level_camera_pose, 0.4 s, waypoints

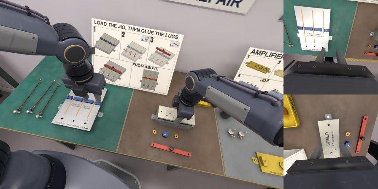R 197 501 244, 0 100 0, -19 0 -98, 57. L -145 412 252, 0 100 0, 98 0 -19, 37. Base. Camera 575, 7 83 56, 100 -8 0
R549625311500600500481500402057 L464603313500600500598500481037 B500500500

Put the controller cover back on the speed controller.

R549627311500600500481500402047
